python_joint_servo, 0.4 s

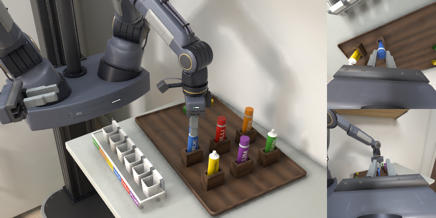R joints 1 28 -44 118 83 107 28, 418 -213 317, 42 90 15, 91 -42 0, 26. L joints -45 57 -56 87 28 58 46, 523 133 134, 0 1 -100, -85 53 0, 24. Torso joints 579. Base. Camera 1215 -418 782, -70 45 -55, 55 83 -2
right.servo_j([0.022, 0.488, -0.762, 2.056, 1.457, 1.873, 0.480])
right.gripper.move(0.026)
left.servo_j([-0.778, 0.986, -0.975, 1.518, 0.487, 1.012, 0.811])
left.gripper.move(0.024)
torso.move(0.579)
base.move(0.000, 0.000, 0.000)

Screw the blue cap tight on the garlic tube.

right.servo_j([0.024, 0.492, -0.761, 2.056, 1.456, 1.874, 0.477])
left.servo_j([-0.672, 0.882, -0.760, 1.528, 0.267, 0.951, 0.017])
left.gripper.move(0.022)
torso.move(0.580)
